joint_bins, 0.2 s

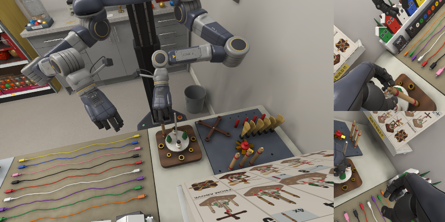R joints 53 76 -71 103 71 -75 14, 512 -172 268, 0 0 -100, 86 51 0, 17, tips 15 31 124, 24 63 126, 6 63 125, -10 40 66, -21 39 60. L joints 22 71 -97 112 25 -83 79, 446 -8 167, 14 1 -99, -96 26 -13, 22, tips 15 -28 124, 24 -65 125, 7 -65 125, -10 -41 65, -21 -40 59. Torso joints 617. Base. Camera 883 -16 708, -65 5 -76, 19 98 -9

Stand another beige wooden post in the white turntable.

128 128 128 128 128 128 128 44 128 128 128 128 128 128 128 128 128 128 128 128 128 128 128 128 137 137 132 140 124 125 57 128 128 128 128 128 128 128 128 128 128 129 128 128 128 128 128 128 128 128
